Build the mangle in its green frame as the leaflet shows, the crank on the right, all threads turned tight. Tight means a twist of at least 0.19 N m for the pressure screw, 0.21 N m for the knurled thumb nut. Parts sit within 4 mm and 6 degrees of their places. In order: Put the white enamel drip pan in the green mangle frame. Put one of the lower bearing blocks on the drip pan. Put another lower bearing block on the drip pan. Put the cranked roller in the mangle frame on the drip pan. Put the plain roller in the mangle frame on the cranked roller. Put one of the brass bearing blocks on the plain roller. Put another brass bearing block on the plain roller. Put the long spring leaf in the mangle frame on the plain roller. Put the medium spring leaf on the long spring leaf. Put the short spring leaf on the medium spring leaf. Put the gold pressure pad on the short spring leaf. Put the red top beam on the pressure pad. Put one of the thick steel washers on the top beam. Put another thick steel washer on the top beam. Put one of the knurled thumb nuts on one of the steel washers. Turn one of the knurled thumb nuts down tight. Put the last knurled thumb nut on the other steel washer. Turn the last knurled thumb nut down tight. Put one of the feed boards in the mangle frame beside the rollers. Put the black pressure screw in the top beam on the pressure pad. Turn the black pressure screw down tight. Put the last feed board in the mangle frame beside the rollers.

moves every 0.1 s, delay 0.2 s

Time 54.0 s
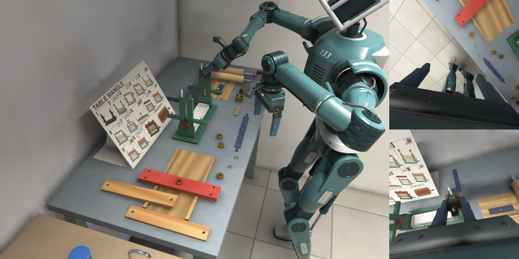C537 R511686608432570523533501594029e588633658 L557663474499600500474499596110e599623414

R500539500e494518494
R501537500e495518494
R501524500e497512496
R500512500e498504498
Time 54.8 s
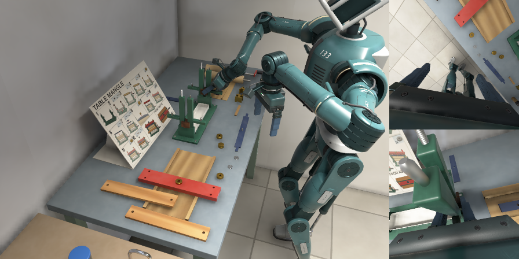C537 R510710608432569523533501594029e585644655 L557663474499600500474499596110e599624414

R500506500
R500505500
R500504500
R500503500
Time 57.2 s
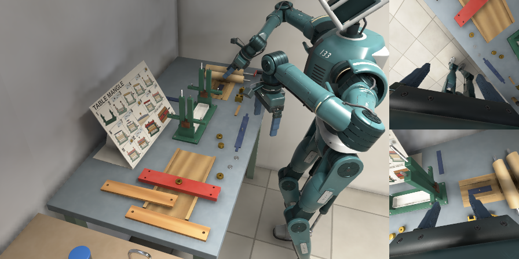C537 R539693622442580518532502595068e610636671 L557663474499600500474499596110e599623414

R525507555496499488500
R516506558496500488500
R508506559496500488500
R497510558497499488500
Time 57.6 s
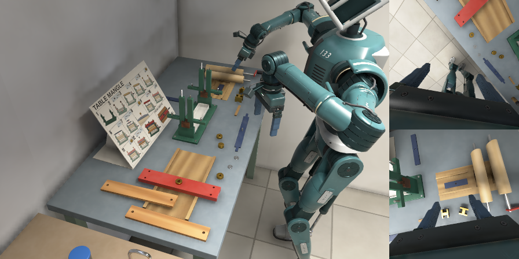C537 R551696646458590513532502595068e638638676 L557663474499600500474499596110e599623414

R488515557497499488500
R481518554497499488500
R478519551497500488500e455494497 Le500500500
R478518545497500489500
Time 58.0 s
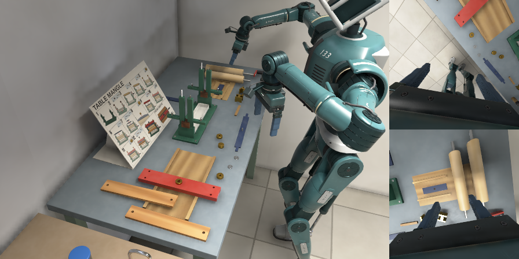C537 R548701672474596507531502595068e639639676 L557663474499600500474499596110e599623414

R479516542498499490500
R482519537498499491500
R484521531499499493500
R487522525499500494500
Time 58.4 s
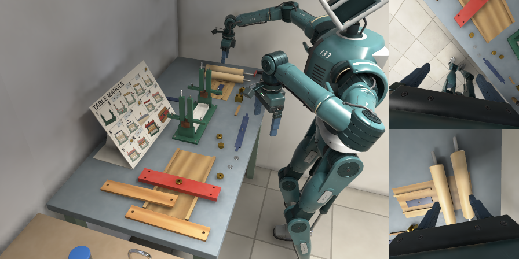C537 R539709691490600502531502595068e619637673 L557663474499600500474499596110e599623414

R492521514
R497519504
R500511500
R500504500
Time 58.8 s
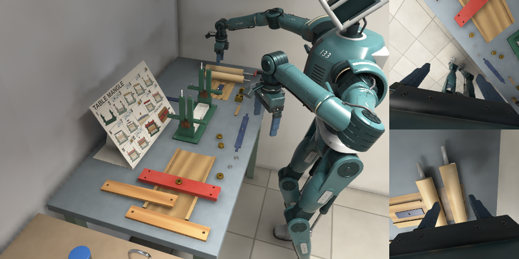C537 R535718700497600499531502595068e601643666 L557663474499600500474499596110e599623414

hold
hold
hold
R507502498500499500492
R515505496
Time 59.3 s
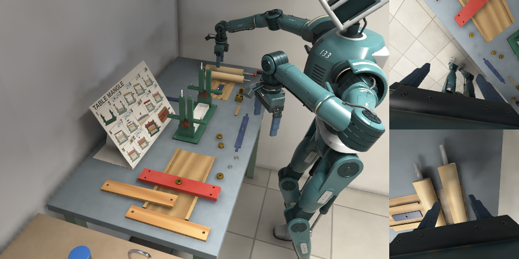C537 R535720700497600500531501595068e600644666 L557663474499600500474499596110e599623414

R523507494501500500500
R527509491
R526512491500500499500
R521514492
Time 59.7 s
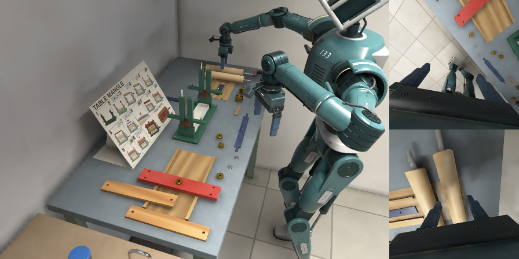C537 R542722698497600501530500595060e607643669 L557663474499600500474499596110e599623414

R513516496
R505516499
R500511500
R499507500
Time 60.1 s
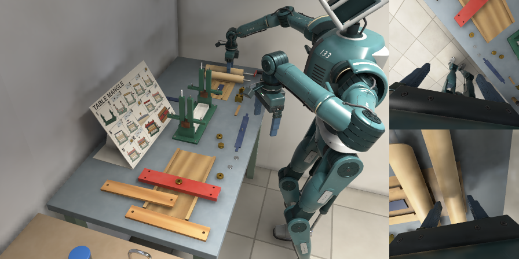C537 R549729695498600501530500595060e616643672 L557663474499600500474499596110e599623414

R500503500
hold
hold
R500500500500500500472
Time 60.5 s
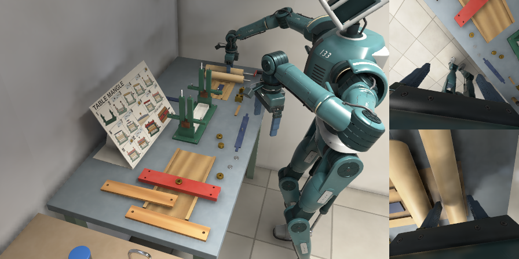C537 R549731695498600501530500595060e614644672 L557663474499600500474499596110e599623414

hold
hold
hold
hold
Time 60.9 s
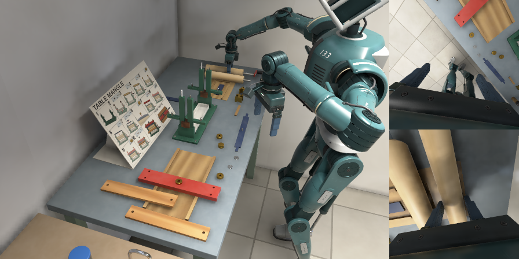C537 R549731695498600501530500595044e614644672 L557663474499600500474499596110e599623414

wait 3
R500493500
R500485500
R499469499
R498453495501498500500
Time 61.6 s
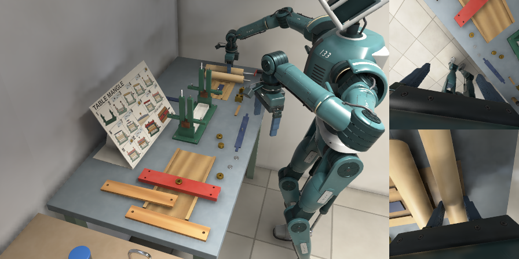C537 R549730695498600500530500595044e615644672 L557663474499600500474500596110e599623414

R495446488501493500500
R492445480500488500500e510485503 Le500500500
R490444474499485500500e506486501
R490444471500483500500e503489500
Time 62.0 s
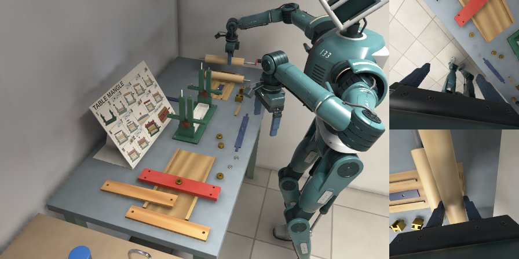C537 R548711692498600501523499597044e620639674 L557663474499600500474500596110e599623414

R490445469500482501500e498488499
R489446468500483501500
R487447465500482500500
R486453460500481500500
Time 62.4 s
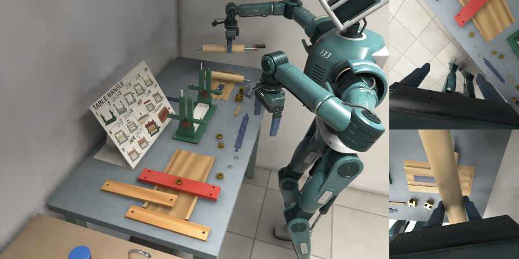C537 R545687680498600501499499600044e622634674 L557663474499600500474500596110e599624414

R484462453499482500500
R482471449499483500500
R480478444500483500500
R480482443500483500500
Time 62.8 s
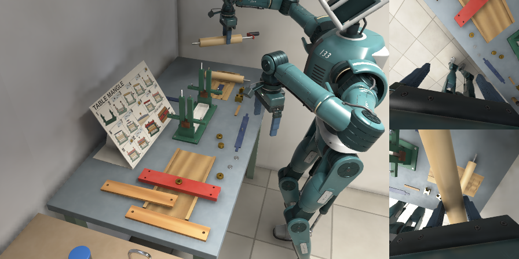C537 R539669661498600501472499596044e615628672 L557663474499600500474500596110e599624414

R481484442500483501500e469485482
R481485443499483501500e469484479
R481486442500484500500e467486475
R480488442500484500500e465488471
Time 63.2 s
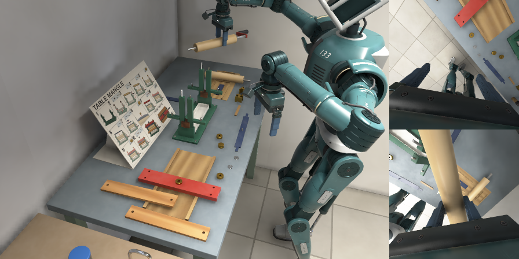C537 R530661636498600501448498585044e602622665 L557663474499600500474500596110e599624414

R480492441499483501500e466490469
R480496442499483501500e467493466
R480498441500483501500e468495462
R480499440500483501500e469496458
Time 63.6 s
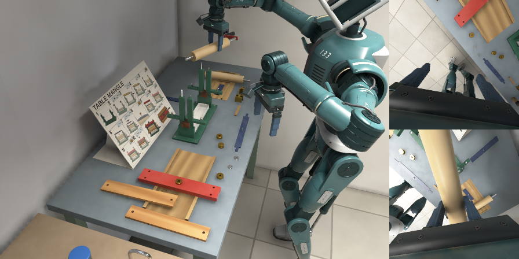C537 R522658611498600501428498569044e587617653 L557663474499600500474500596110e599623414

R480499440500483500500e471498454
R480500441499483500500e475498452
R481503445499484501500
R483506452500486501500
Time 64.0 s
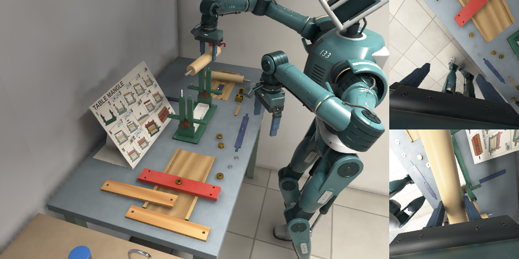C537 R513658584498600501413498548044e573615634 L557663474499600500474500596110e599623414

R490511471500491501500
R496514490
R499510501
hold
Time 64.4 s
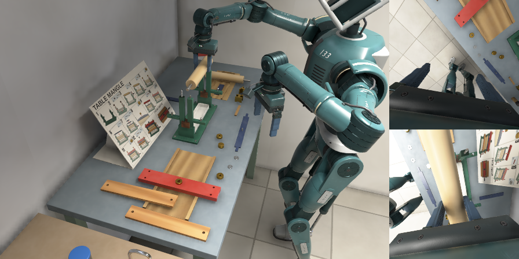C537 R507662567497600501405497532044e565617616 L557663474499600500474499596110e599623414

hold
hold
hold
hold
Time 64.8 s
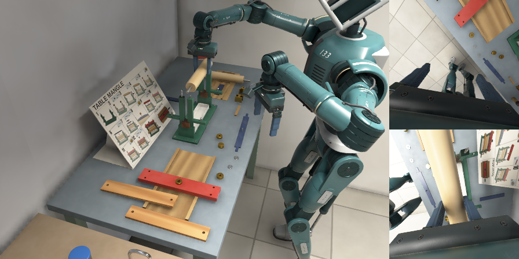C537 R507664567497600500406497533044e565618617 L557663474499600500474499596110e599623414

hold
R499501508
R497504517
R495508526
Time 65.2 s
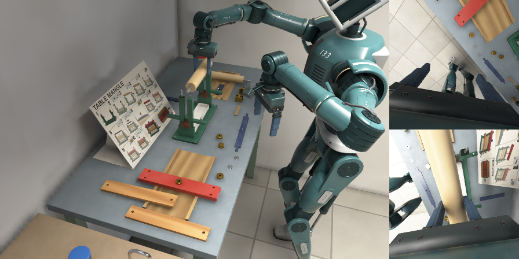C537 R507664568497600500406497533044e565618617 L557663474499600500474499596110e599623414

R495510530
R495513529499501500500
R496515525
R497517516
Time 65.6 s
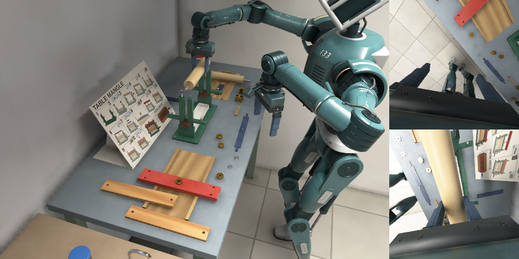C537 R505668579497600500406497533044e566620623 L557663474499600500474499596110e599623414

R499518506
R500518501
R500517500500500500500
R500511500
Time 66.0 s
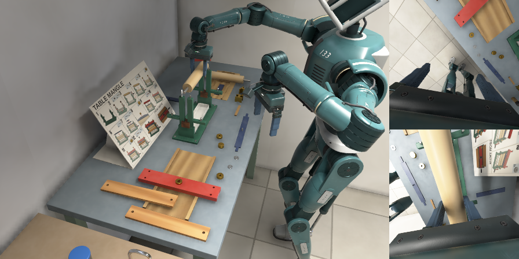C537 R503676585497600500406497533044e567624628 L557663474499600500474499596110e599623414

R501506500
R501503499
R500503500
R500502500
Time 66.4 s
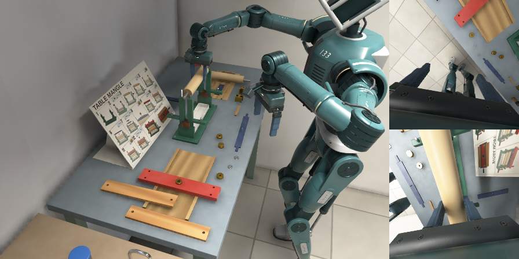C537 R503681585497600500406498533044e567627628 L557663474499600500474499596110e599623414

R500501500
hold
hold
hold
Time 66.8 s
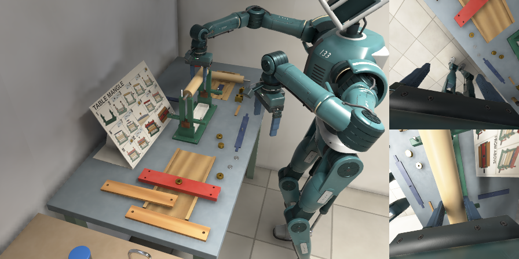C537 R503683585497600500406498533044e567628628 L557663474499600500474500596110e599623414

hold
hold
R501498499
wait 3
R500507500
R500516500
R501526500
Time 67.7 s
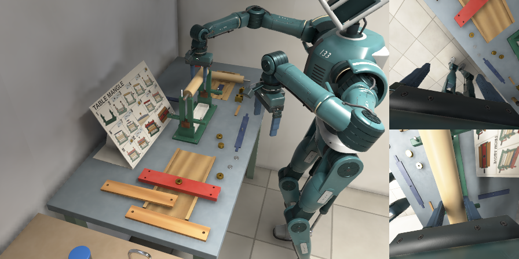C537 R503683585497600500406498533044e567628628 L557663474499600500474500596110e599623414

R500532500
R500536500
R500534500
R500528500
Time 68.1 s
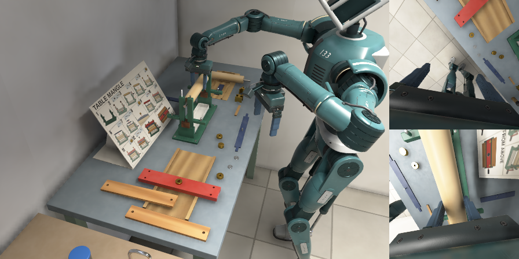C537 R503694585497600500406498533044e566633629 L557663474499600500474499596110e599623414

R500520500
R500512500
R500506500
R500504499
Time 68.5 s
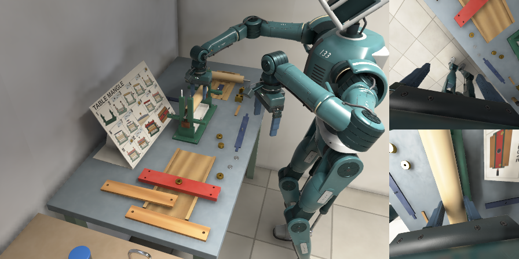C537 R503707585497600499406498533044e566640628 L557663474499600500474499596110e599623414

R500504499
R500504500 L500500500
R500503500
R500502500
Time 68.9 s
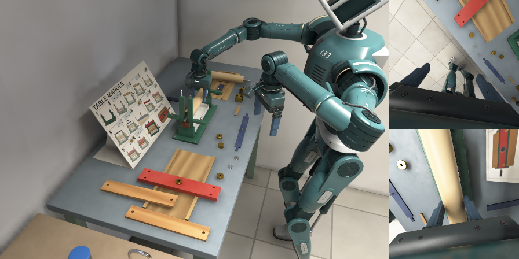C537 R503710585497600500406498533044e566641627 L557663474499600500474499596110e599623414

R500501500
R500500500
hold
hold
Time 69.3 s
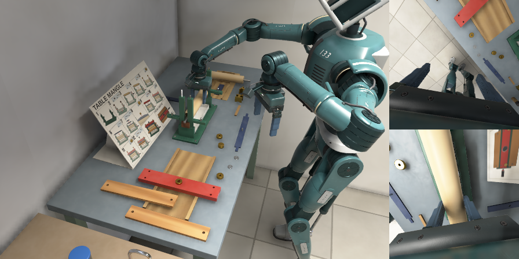C537 R503711585497600500406498533044e566642627 L557663474499600500474499596110e599623414

R500501500500500500512
hold
hold
hold
R501496500
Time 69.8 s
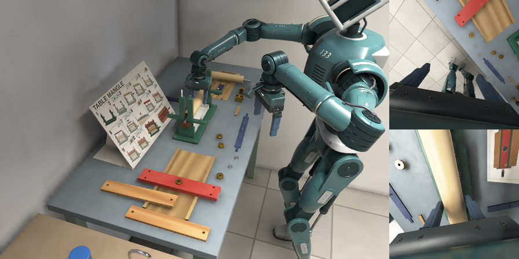C537 R503711585497600500406497533056e566642627 L557663474499600500474499596110e599623414

R501489500
R500479500
R500471500
R500462500e501477502
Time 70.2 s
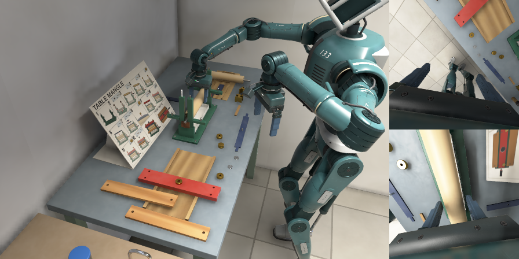C537 R503708585497600500406497533056e566641627 L557663474499600500474499596110e599623414

R500454500
R500449500
R500448501
R502450508500503500512
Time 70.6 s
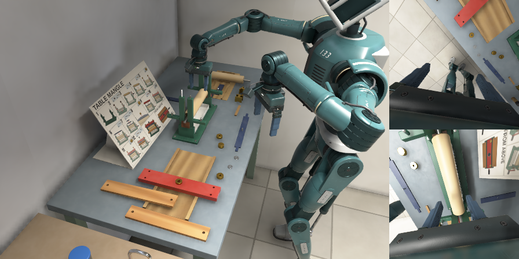C537 R503690585497600500406497533056e566632628 L557663474499600500474499596110e599623414

R505456520500506500500
R509468535500512499500
R512485548500520499500
R514497556500523500500
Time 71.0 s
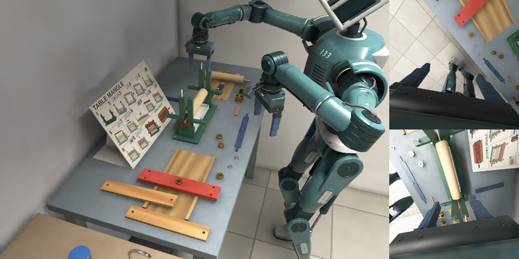C537 R505670591497600500408497539068e569623631 L557663474499600500474499596110e599623414

R515500559500523500500
R515500560500523500500
R515500559500522500500
R515501559500522499500
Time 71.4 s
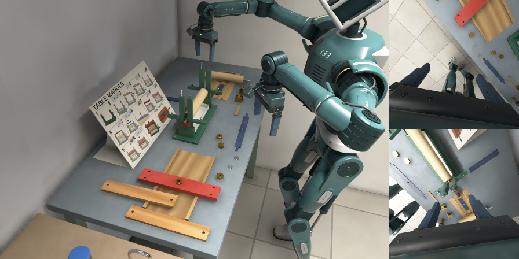C537 R511668616497600500427498568068e579622646 L557663474499600500474499596110e599623414

R515502559500522499500e525502522
R514508558500523500500e525503520
R514517555500524500500
R513528551501524500500
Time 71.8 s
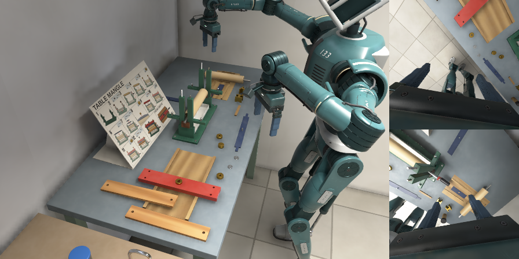C537 R518669642497600500454499589068e591623658 L557663474499600500474499596110e599623414

R511538545501524500500
R510545540500523500500
R509548535500522500500
R508551534500523500500
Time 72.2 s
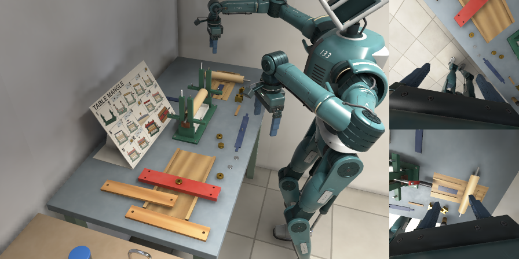C537 R523682663497600500488500599068e599628665 L557663474499600500474499596110e599623414

R508551533500522500500
R507548530501519500500
R506544523501515500500
R503536514500510501500
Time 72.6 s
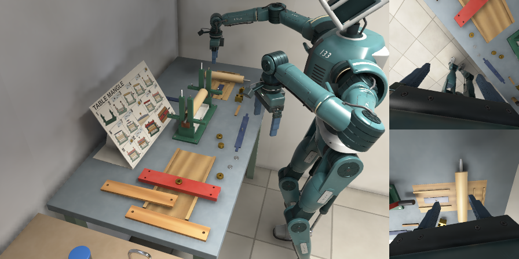C537 R526704678498600500522501598068e601637667 L557663474499600500474499596110e599623414

R501527506
R500515501
R500506500
R500501500
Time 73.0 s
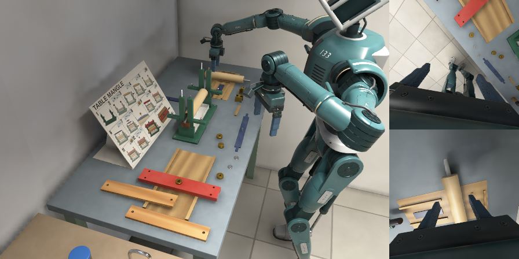C537 R527719683497600500534501594068e600643666 L557663474499600500474499596110e599623414

hold
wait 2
R506502498500500500492
R514505495e512496508
R521508493e519493510
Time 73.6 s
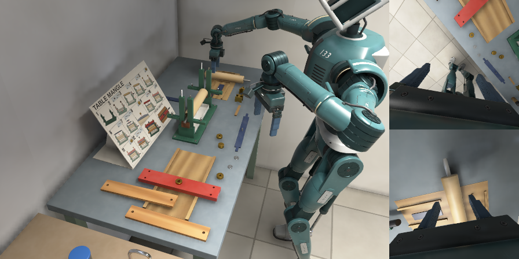C537 R527720683497600500533501594068e599644665 L557663474499600500474499596110e599623414

R525510491500500499500e522496510
R524513492
R519516493
R510516496500500500500
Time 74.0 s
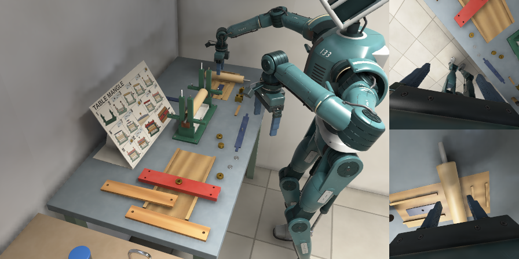C537 R535723680497600500533501594060e607642669 L557663474499600500474499596110e599623414

R504515499
R500511500
R499506500
hold
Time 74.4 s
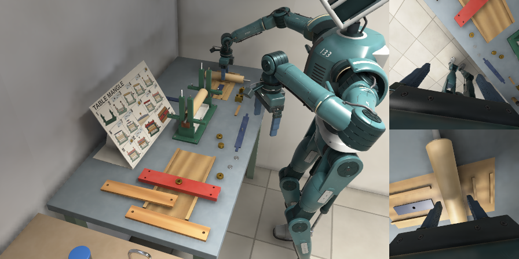C537 R541730678498600501533500594060e610643670 L557663474499600500474499596110e599623414

R500500500
R500500500500500500473
hold
hold
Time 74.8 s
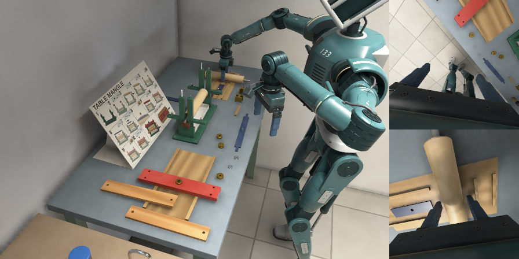C537 R540731678498600500533500594060e609644670 L557663474499600500474499596110e599623414

hold
hold
hold
R500493500
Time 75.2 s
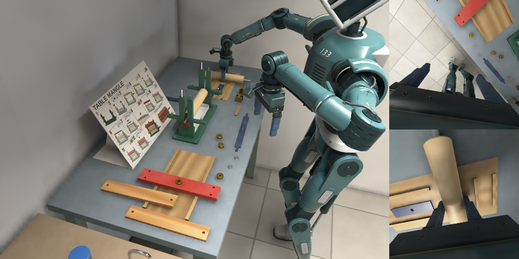C537 R540731678498600500533500594044e609644670 L557663474499600500474499596110e599623414

R500485500
R498469498
R496456492500499499500
R487452482500493500500
R480454472500486500500
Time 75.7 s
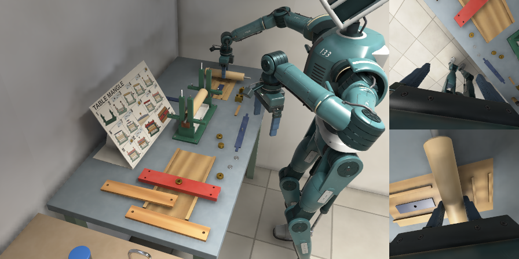C537 R540725678498600500533500594044e611642671 L557663475499600500474500596110e599623414

R475457464500482500500
R472459461500481500500e477485489
R471459459500480500500
R472459459500481500500
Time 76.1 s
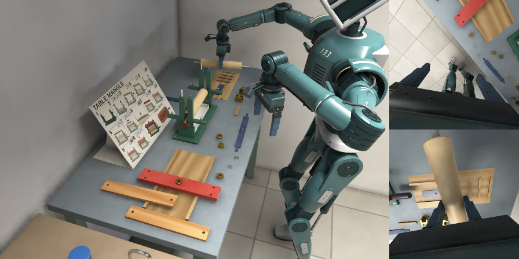C537 R533705667498600501516500599044e609637670 L557663474499600500474500596110e599623414

R472460459500482500500
R472460460500481500500
R472460459500480501500
R472461458500480501500
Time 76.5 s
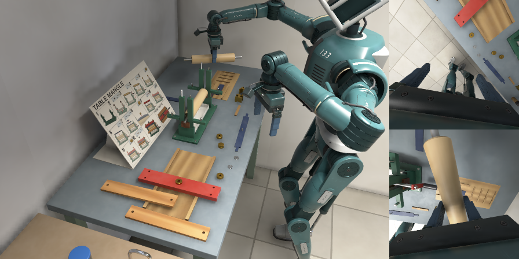C537 R521688650498600501487499599044e596630663 L557663474499600500474500596110e599623414

R474464456500482500500
R476466452500482500500
R479470448500482501500
R483474446500482501500
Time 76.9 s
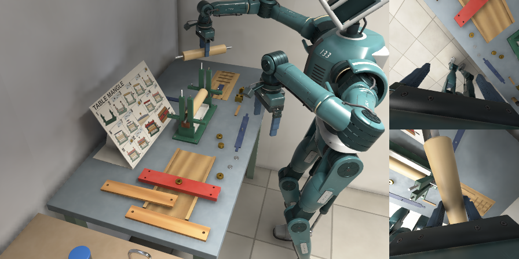C537 R509671631498600501459498591044e583624651 L557663474499600500474500596110e599623414

R486478443500482500500
R489482442500482500500e481488459
R495488440500481500500e487490463
R502493438500480501500
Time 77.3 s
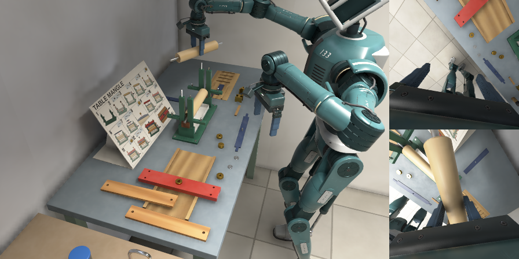C537 R502660608498600501435498576044e572619635 L557663474499600500474500596110e599623414

R506498438500480500500
R508500439499481500500
R508504441499482500500
R507507448500484500500
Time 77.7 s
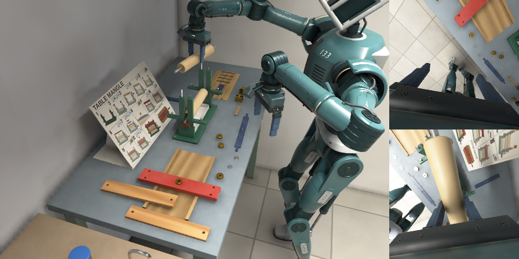C537 R502657581497600501416497554044e566616619 L557663474499600500474500596110e599623414

R504512469500490500500
R501514489
R500509500
hold
